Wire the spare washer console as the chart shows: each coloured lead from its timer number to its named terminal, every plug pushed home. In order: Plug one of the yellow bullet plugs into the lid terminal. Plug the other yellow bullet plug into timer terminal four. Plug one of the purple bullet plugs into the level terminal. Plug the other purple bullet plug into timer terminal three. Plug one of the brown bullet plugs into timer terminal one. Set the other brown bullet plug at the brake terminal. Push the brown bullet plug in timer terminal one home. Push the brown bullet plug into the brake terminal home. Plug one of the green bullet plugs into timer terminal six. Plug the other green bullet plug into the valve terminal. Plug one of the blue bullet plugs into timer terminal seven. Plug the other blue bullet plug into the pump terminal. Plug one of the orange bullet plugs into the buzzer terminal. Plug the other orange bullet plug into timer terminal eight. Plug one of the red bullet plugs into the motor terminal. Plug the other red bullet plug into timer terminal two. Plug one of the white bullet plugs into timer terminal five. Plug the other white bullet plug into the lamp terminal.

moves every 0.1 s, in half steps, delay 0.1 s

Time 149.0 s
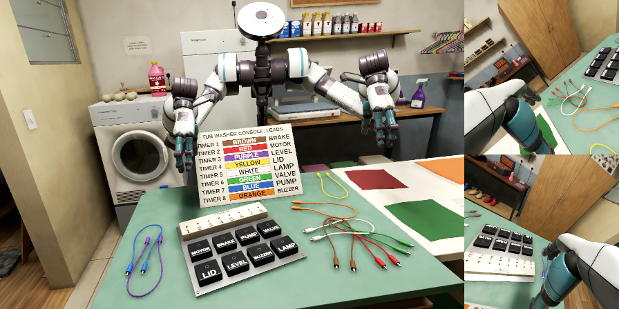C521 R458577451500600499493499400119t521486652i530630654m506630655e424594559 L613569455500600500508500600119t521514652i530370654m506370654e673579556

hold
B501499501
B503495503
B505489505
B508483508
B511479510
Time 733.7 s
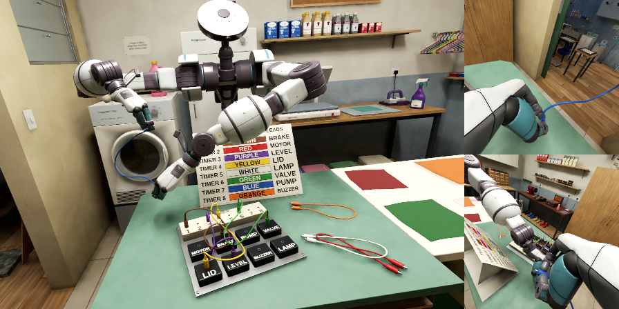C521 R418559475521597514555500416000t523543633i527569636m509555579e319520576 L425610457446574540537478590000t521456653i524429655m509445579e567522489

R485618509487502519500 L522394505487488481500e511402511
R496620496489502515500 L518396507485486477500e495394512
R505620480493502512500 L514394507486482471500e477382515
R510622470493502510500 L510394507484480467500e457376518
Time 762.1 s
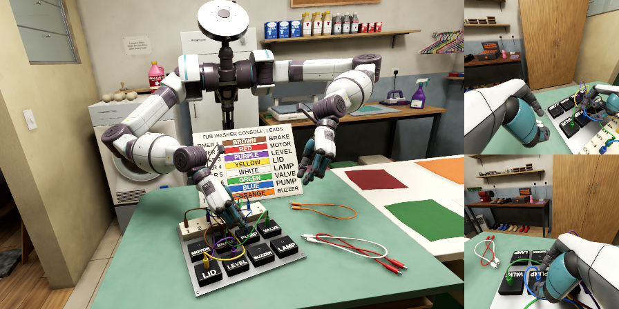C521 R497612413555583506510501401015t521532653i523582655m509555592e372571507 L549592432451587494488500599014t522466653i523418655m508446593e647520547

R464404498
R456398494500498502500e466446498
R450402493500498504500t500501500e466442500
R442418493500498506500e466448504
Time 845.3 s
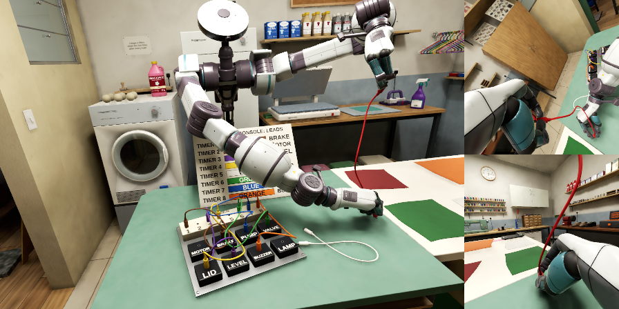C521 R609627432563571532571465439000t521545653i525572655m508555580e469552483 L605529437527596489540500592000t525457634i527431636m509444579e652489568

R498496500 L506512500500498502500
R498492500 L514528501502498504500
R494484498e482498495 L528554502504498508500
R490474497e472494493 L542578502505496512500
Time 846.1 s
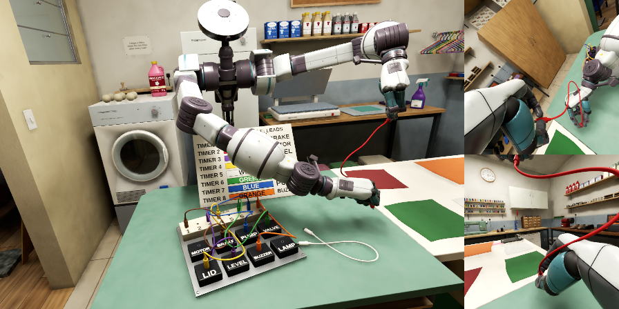C521 R604616431563572530570464439000t521545653i525572655m508556579e460547480 L617555438514599496535499594000t525458634i528431635m509444579e655499571

R457406510497512512500 L520616505503496512500t501491497i502509495
R455402514497518516500 L510614505503496510500t501492497i501509495e504530500
R455404516497522520500 L496610504502498508500t501491496i501510494e500524492
R455410520495526524500e489326511 L484606503500498506500t501488495i502512493e499524486
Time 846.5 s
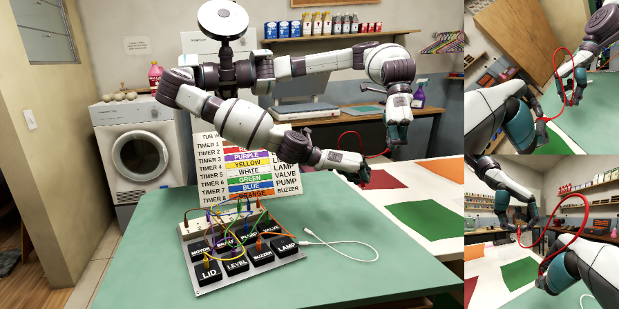C521 R593593433558579519564470430000t521545653i525572655m508556579e446513475 L619582439504600499533499595000t525458634i527431635m509444579e656508571

R455414522495528528500e504324528 L476604505500498504500t502487494i503513492e497526482
R455416524498530530500e520324543 L470602504500500504500t502485493i503515491e495526478
R459410522498534532500e535324558 L464600502500500504500t502484492i502515490e493524476
R461408522500538536500e542340566 L458606504i501516490e490526467
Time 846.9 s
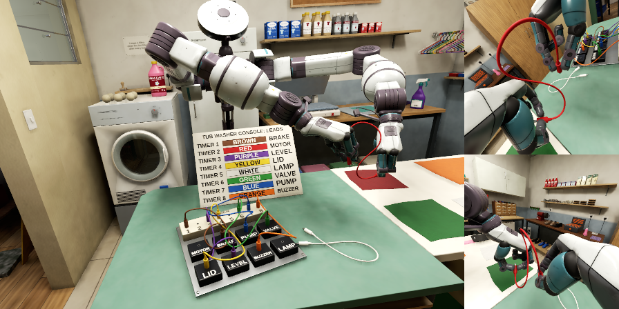C521 R584577437547588507553478418000t521545653i525572655m508556578e445487479 L614602440502600500532499595000t525457634i530431635m509444579e656512568

R471402520502540540500e545372562 L454602506500500502500e488526463
R483398521504542542500e541416548 L450594505e486524463
R499406518508540540500e549462529 L454576504e488524469
R515412511508538536500t505521493e559490515 L462552502e491518477
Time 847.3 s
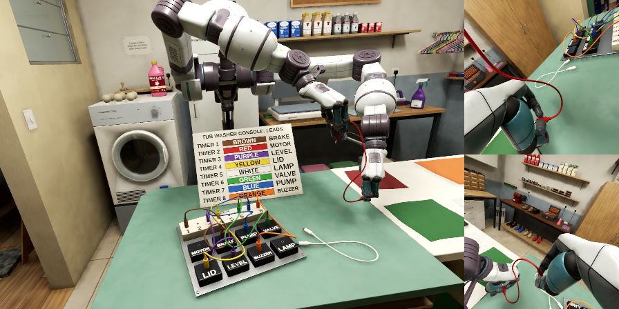C521 R577554441520598497526492404000t521545653i525572655m508556578e454460492 L603625441500600501532499595000t525457634i527431636m509444579e652519559

R522434509508530528500e560512505 L476534501e493512484
R522456505507520520500e546522498 L488520499t501488494i502512492m500500499
R516474501503510512500e530518498 L494508500t501492497i502508495
R508492500e516510499
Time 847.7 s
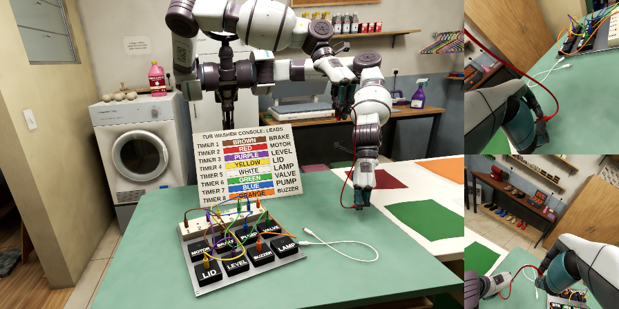C521 R580543442505600500511499401000t522545653i525572655m508556578e462462492 L600630442500600501532499595000t525457634i527431635m509444578e651521556

Re506502500
hold
hold
L500500498t500494497i501507496
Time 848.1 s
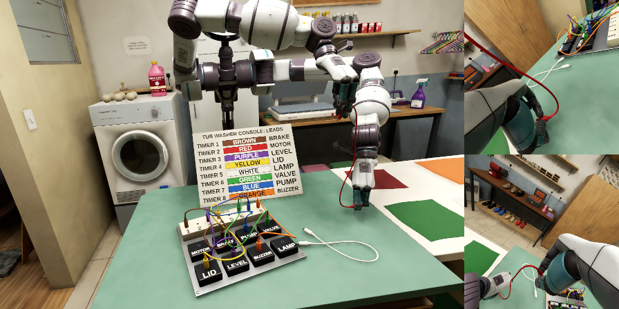C521 R580543442504600500511500401000t522545653i525572655m508556578e464464492 L599630442500600500532500595000t525457634i528431635m509444578e651521556

L500500496t500497499i500503498
Rt506521493 Lt500501500i500499500
R500498500
R500494500e498506496 L502498500t500501500i500499500
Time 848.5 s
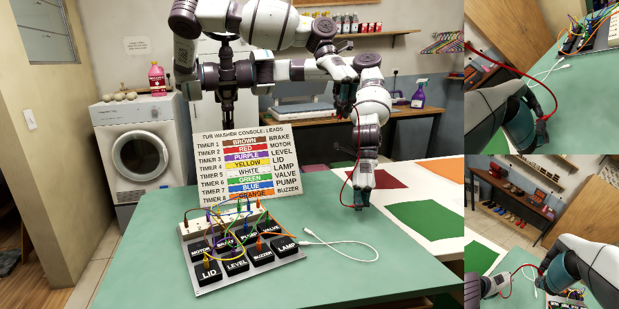C521 R580543442504600500511500401000t522545653i525572655m508556578e464464492 L599630441500600500532500595001t525458634i528430636m509444578e651521556

R500490500e493516490 L508494498t500502500i500496500m500501503
R500490500e491516489 L518490495t500505499i499493500m500501507
R500490500e495516490 L528486492500498500500t499508500i498491500m500500508
R500486500e496512492 L547470488500490506500t499509500i498490500m500500507
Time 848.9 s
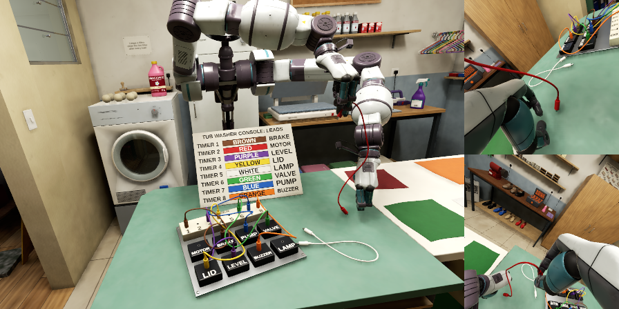C521 R580541442504600500511500401000t523545654i525572655m508556578e463466490 L602628440500600500531499595006t525461634i527425636m509445583e651521557

R500492502e495516490 L564464497503482510500t499507501i498492500m500500507
R500490500e495514490 L571458512503466518500t500503499m500501506
R502486500e498514492 L567456524502452528500i500498500
L556462537502446532500m500501502
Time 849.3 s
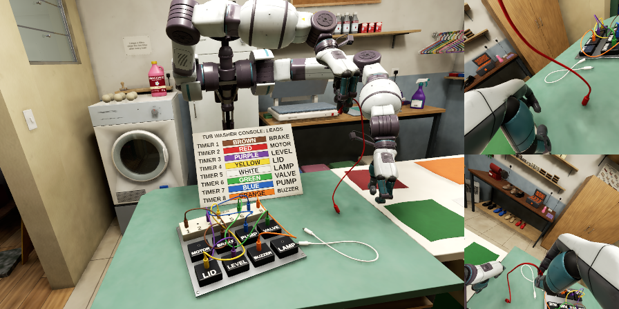C521 R580538442504600500511500401000t523545654i525572655m508556578e461470488 L616619442486599501507500600018t524469633i525416636m509445592e656519567

L544466542498446530500
L529478550494446530500m500500501
L515490559492446530500
L499502564491448528500
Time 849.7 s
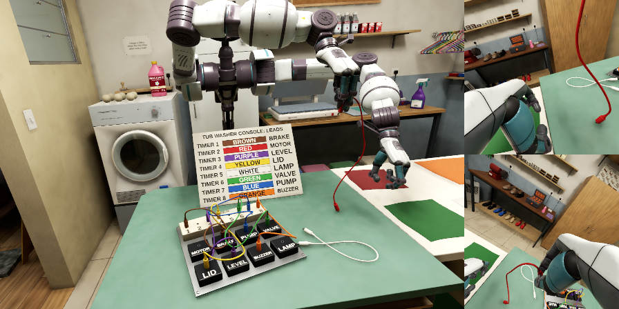C521 R580538442504600500511500401000t523545654i525572655m508556578e461470488 L622614452466593488467500594018t524469633i526415636m509446593e661521586

L489506563489454523500
L485508549491466518500
L488506531493480510500
L493504514496492504500
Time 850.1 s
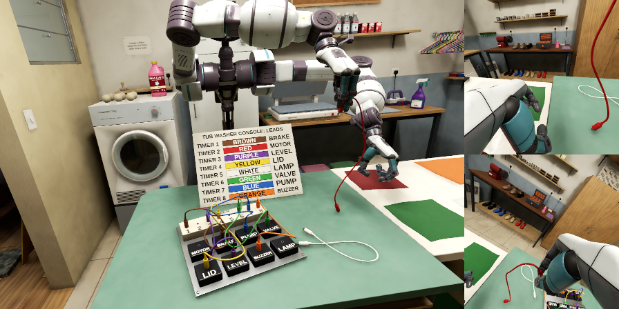C521 R580538442504600500511500401000t523545654i525572655m508556578e461470488 L620614461460588473444500583018t524469633i526415636m509446593e662524598

L498504504500498502500
hold
hold
hold
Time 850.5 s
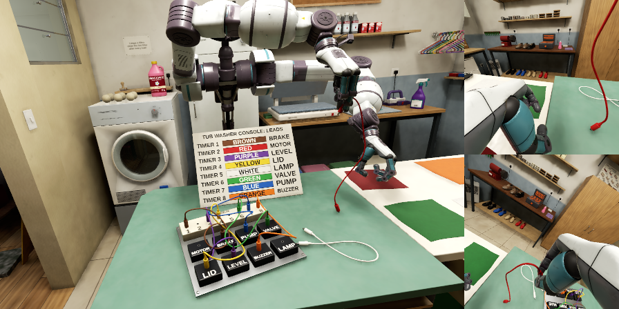C521 R580538442504600500511500401000t523545654i525572655m508556578e461470488 L620614462459587472442500582018t524469633i526415636m509446593e662524600

Lt500500501i500499501
Lt500504506i498492509
Lt500518518i496476518
Lt499533519i496463515
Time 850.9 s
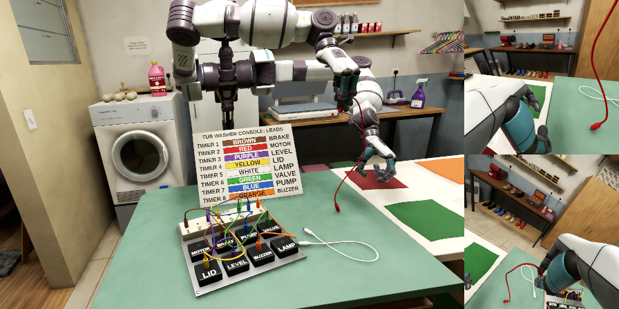C521 R580538442504600500511500401000t523545654i525572655m508556578e461470488 L620614462459587472442500582023t524471637i524410642m509446593e662524600

Lt498537511i499468506
Lt499526502i501484500
Lt498512499i500493499
Lt499505499
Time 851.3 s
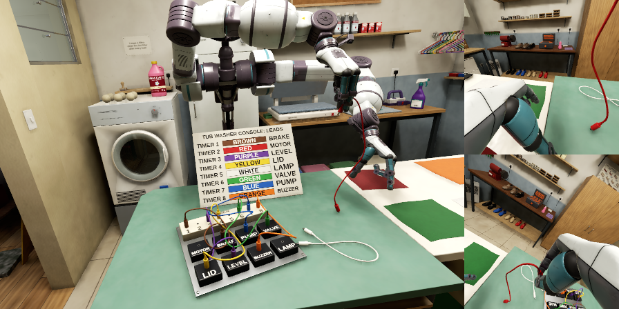C521 R580538442504600500511500401000t523545654i525572655m508556578e461470488 L620614462459587472443500582082t523511653i522373653m509446593e662524600

hold
hold
hold
hold
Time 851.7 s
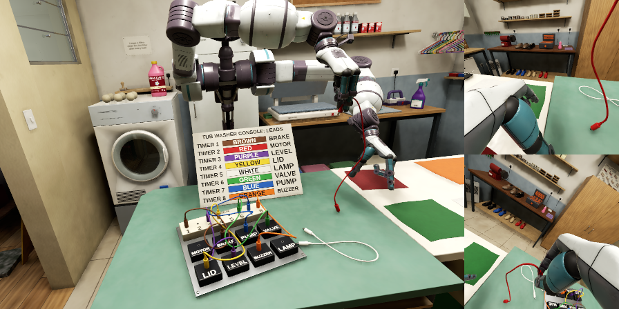C521 R580538442504600500511500401000t523545654i525572655m508556578e461470488 L620614462459587472443500582085t522514652i521370653m509446593e662524600

hold
hold
hold
hold
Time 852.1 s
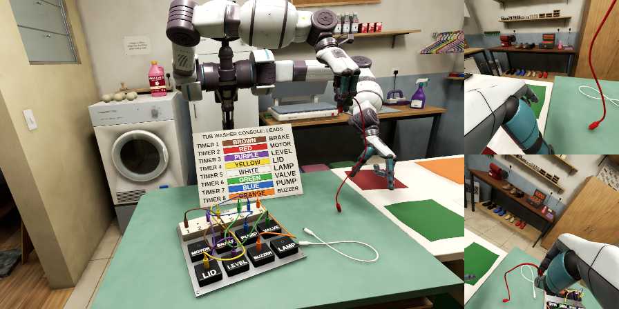C521 R580538442504600500511500401000t523545654i525572655m508556578e461470488 L620614462459587472443500582086t522514652i521370653m509446593e662524600

hold
hold
hold
hold
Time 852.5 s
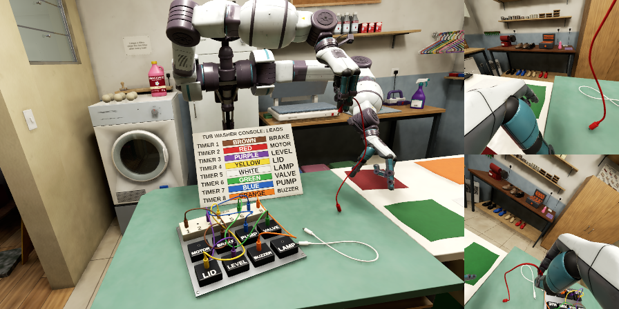C521 R580538442504600500511500401000t523545654i525572655m508556578e461470488 L620614462459587472443500582086t522514652i521370653m509446593e662524600

L498500496500504500500t499495501i500501500
L494502492502510500500t499490501i500504501
L489504485504520502500t499488501i500507502
L487504481504526502500t500488501i500509502
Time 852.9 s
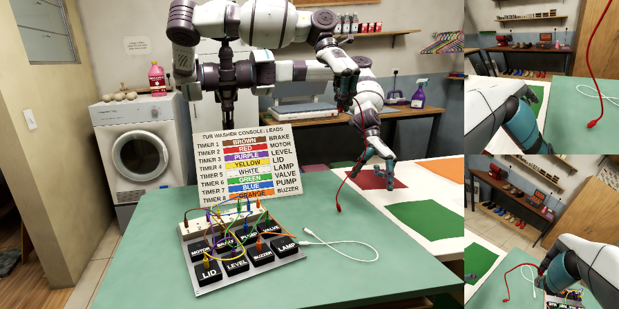C521 R580538442504600500511500401000t523545654i525572655m508556578e461470488 L618615462458587475447499585077t521506653i521373653m509446593e662524599

L485502477504532502500t500489500i500510501e496504466
L481504475506534502500t500489500i500510500
L481504473506536502500t500489500i500510500
L482502471504536502500t500489500i500510500
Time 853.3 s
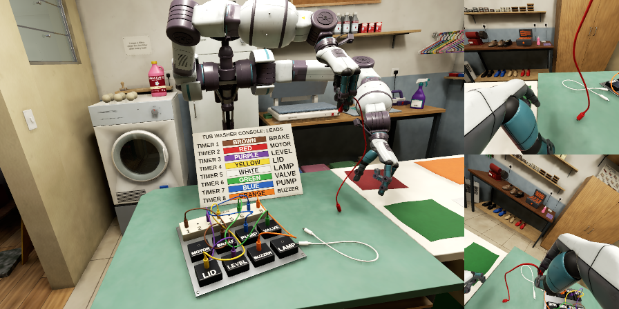C521 R580538442504600500511500401000t523545654i525572655m508556578e461470488 L615616457452587489469495595056t521492653i521387655m509446593e661524592

L480504471506536500500t500489500i500510500
L476506471508540500500t500490500i500510500e487522441
L474504469508544500500t500491500i500510500
L472506468508546500500t500492500i500511500
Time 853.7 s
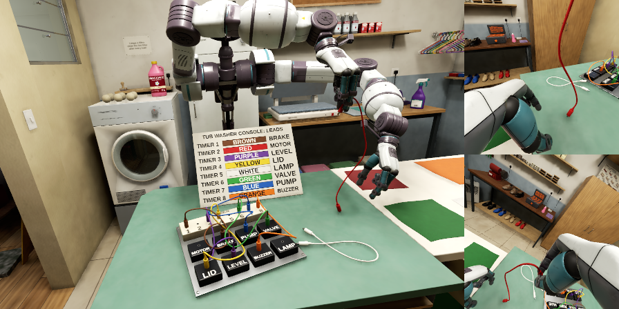C521 R580538442504600500511500401000t523545654i525572655m508556578e461470488 L610617452451587508497490599037t521479653i521399655m509446593e659527579

L472504466506546500500t500492500i501511500
L470506468506544498500t500493500i501511500
L470506470506544498500t501497499i501506499m500500499
L470506470508544496500t500502500i500502500m500501500e457512410
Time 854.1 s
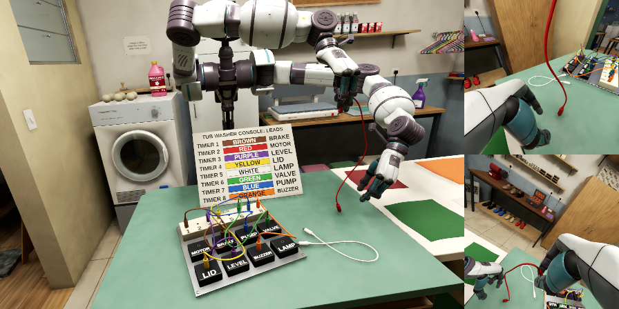C521 R580538442504600500511500401000t523545654i525572655m508556578e461470488 L604618445457586527531485594021t521470653i522413655m509446593e653532563

L469508472508544496500t500499500i500502500m500500501e451510407
L468506470506546496500t500497499i500504499m500500499e447512409
L467510474506546494500t501485497i502515496m500500497e443514413
L465510474506544492500t500499500i500500501m500499500e437512412
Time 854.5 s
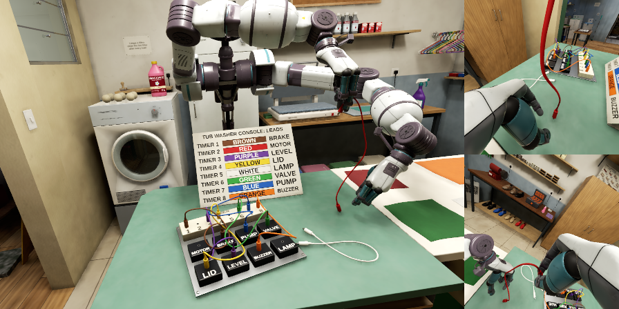C521 R580538442504600500511500401000t523545654i525572655m508556578e461470488 L598619440471585544560481578017t522468652i523417654m509446592e643535544

L465506476506544492500t500499500i500501500m500500501e433506414
L465512480506544492500t499506502i499493502m500500502e428508418
L465514484504542492500e432510428
L464514490504540494500e439506443
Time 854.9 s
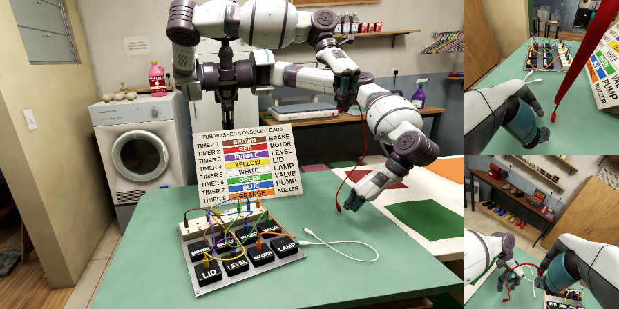C521 R580538442504600500511500401000t523545654i525572655m508556578e461470488 L591621436490584553581475553015t521467653i523418654m509446593e629538526

L468516500504534494500
L475516509502522494500
L483510511500512496500
L491510514
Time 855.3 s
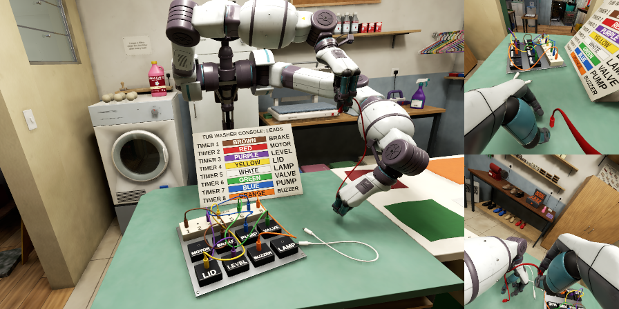C521 R580538442504600500511500401000t523545654i525572655m508556578e461470488 L586624436505583555589472535017t521468653i523416655m509446593e620539517

L493508512
L496506508
L498504504
L500502502
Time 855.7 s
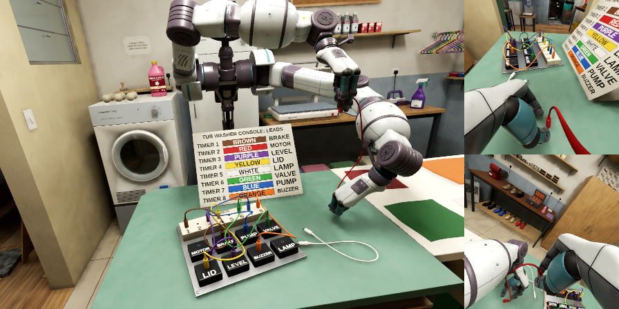C521 R580538442504600500511500401000t523545654i525572655m508556578e461470488 L584626439506583555590471533017t521468653i523416655m509446593e621540518

hold
hold
hold
hold
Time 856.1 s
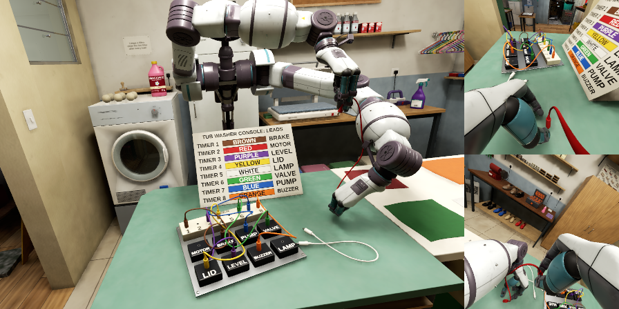C521 R580538442504600500511500401000t523545654i525572655m508556578e461470488 L584626439506583555590471534017t521468653i523416655m509446593e621540518

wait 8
Rt503521493
hold
L496502506500500496500
L493504514498500492500
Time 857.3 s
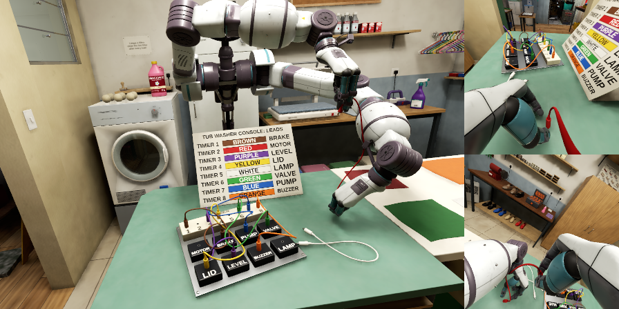C521 R580538442504600500511500401000t523545654i525572655m508556578e461470488 L584626439506583555590471534017t521468653i523416655m509446593e621540518

L491502516499500488500
L491502516499500488500
L491500510
L498502504500500498500
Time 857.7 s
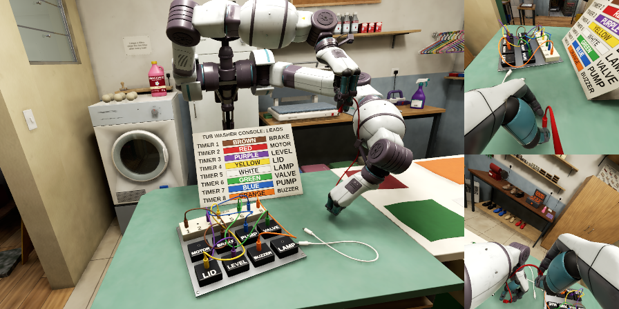C521 R580538442504600500511500401000t523545654i525572655m508556578e461470488 L583627442512583555587465534017t521468653i523416655m509446593e623538520

L500500500
hold
hold
hold
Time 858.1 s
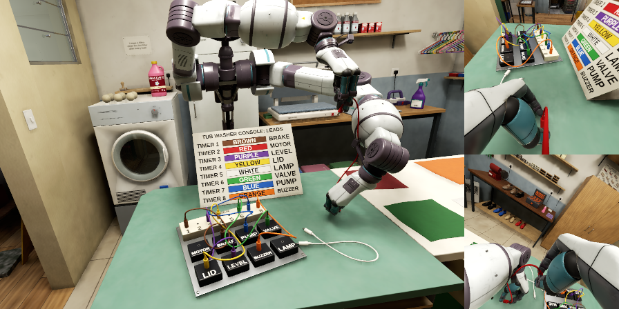C521 R580538442504600500511500401000t523545654i525572655m508556578e461470488 L583627442513583555587464534017t521468653i523416655m509446593e624537520

hold
hold
hold
hold
hold
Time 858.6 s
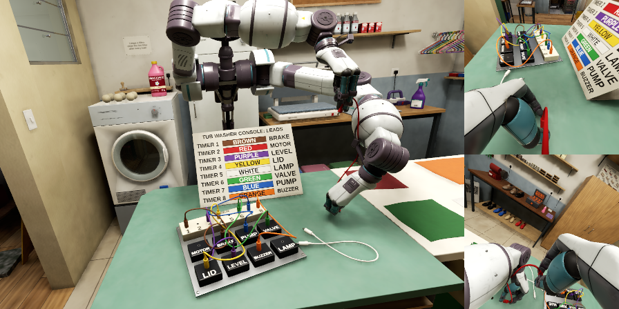C521 R580538442504600500511500401000t523545654i525572655m508556578e461470488 L583627442513583555587464534017t521468653i523416655m509446593e624537520

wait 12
Rt505521493
hold
hold
hold
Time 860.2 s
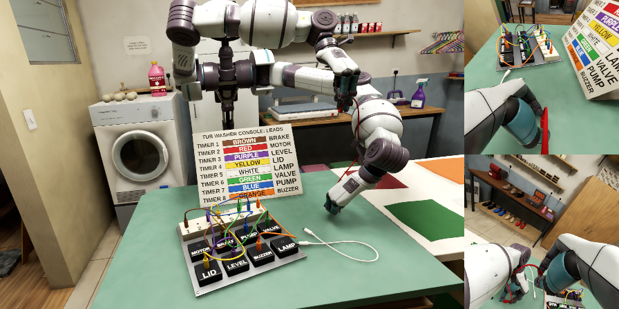C521 R580538442504600500511500401000t523545654i525572655m508556578e461470488 L583627442513583555587464534017t521468653i523416655m509446593e624537520

hold
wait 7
L498500500500500494500t500497500i500502500
L496500502501500490500t500494500i500505500
L494500502t500494500i500506500
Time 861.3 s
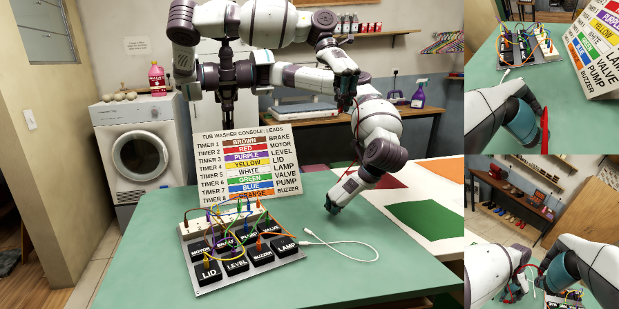C521 R580538442504600500511500401000t523545654i525572655m508556578e461470488 L582627443516582555585461534014t521466653i523418655m509446593e624537520

Lt500494500i500506500
Lt500495500i501506500
Lt500495500i501506500
Lt500495500i501506500
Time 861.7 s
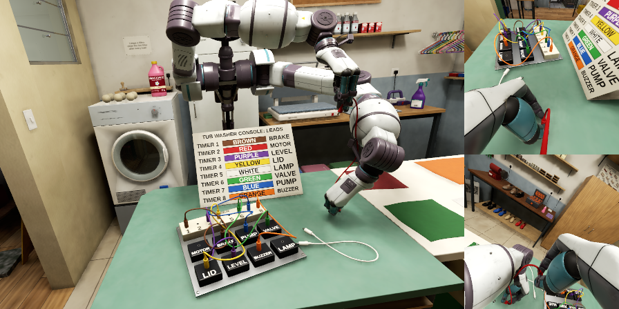C521 R580538442504600500511500401000t523545654i525572655m508556578e461470488 L582627443517582555585460534004t521460653i524425655m509446593e623536520

Lt500495500i501506500
Lt500495500i501506500
Lt500495500i501506500
Lt500495500
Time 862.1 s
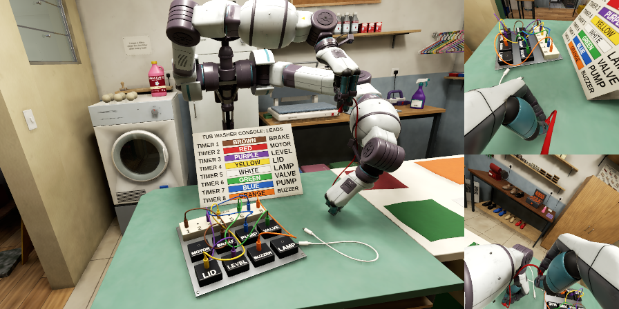C521 R580538442504600500511500401000t523545654i525572655m508556578e461470488 L582627443517582555585460534000t521454654i525432656m509446593e623536520

Lt500499499
Lt501491497i501510497m500500498
Lt501484495i502517494m500501496
Lt502478492i503521491
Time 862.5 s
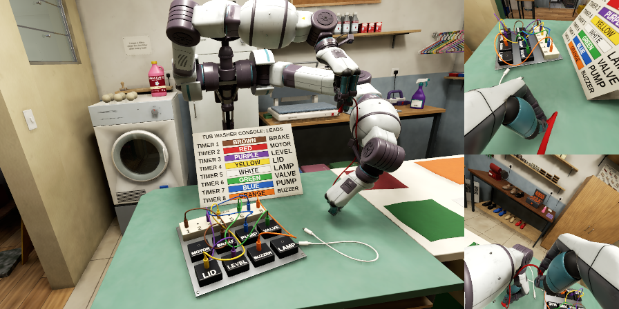C521 R580538442504600500511500401000t523545654i525572655m508556578e461470488 L582627443517582555585460534000t521451653i525436655m509446592e623536520

Lt502483494i503515494m500500496
Lt501487495i500512495m500500496
Lt501480492i498519491m500500496
Lm500500496
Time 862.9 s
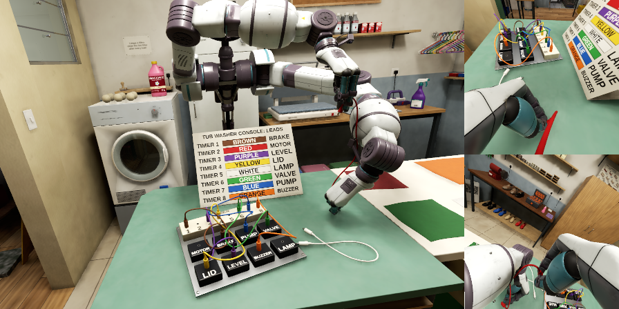C521 R580538442504600500511500401000t523545654i525572655m508556578e461470488 L582627443517582555585460534000t521449653i526435655m509446586e623536520

Lm500500496
Li504521492m500500496
Lt504482493i504519492m500500496
Lt503489496i503512496m500500496
